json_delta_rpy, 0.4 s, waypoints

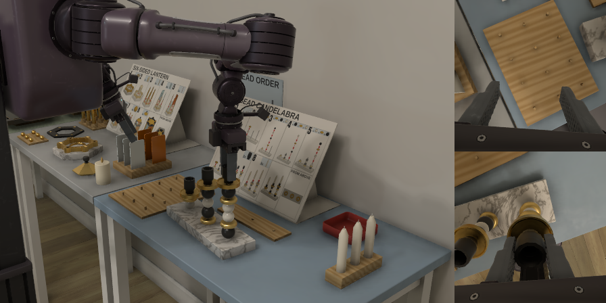R 403 -190 205, -1 0 -100, -32 -95 0, 32. L 392 247 197, 38 -23 -90, -51 -86 0, 70. Base. Camera -393 -1138 709, 60 72 -34, 77 -64 0

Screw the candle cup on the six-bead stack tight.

{"right": {"position": {"x": 0.5, "y": -0.3, "z": -0.6}, "rotation": {"roll": -0.2, "pitch": -0.1, "yaw": -2.0}, "grip": 0.39}, "left": {"position": {"x": 0.3, "y": -0.6, "z": 0.4}, "rotation": {"roll": 0.0, "pitch": 0.1, "yaw": 0.0}}, "base": {"forward": 0.0, "left": -0.1, "turn_left": 0.0}}
